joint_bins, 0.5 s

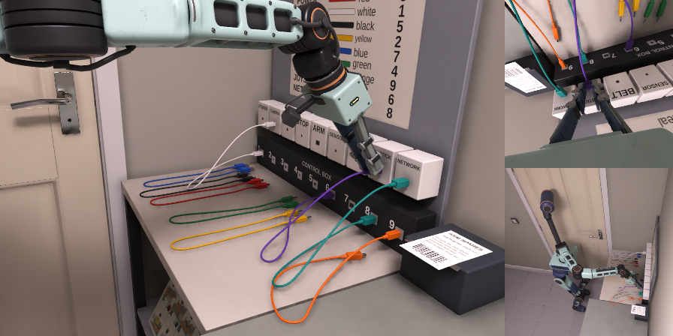R joints 52 84 84 73 -96 54 25, 772 -170 160, 57 1 -82, 0 100 0, 16. Torso joints 397. Base. Camera 250 -744 405, 42 84 -33, 90 -44 1

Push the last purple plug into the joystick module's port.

135 128 131 141 123 130 135 0 127 128 128 128
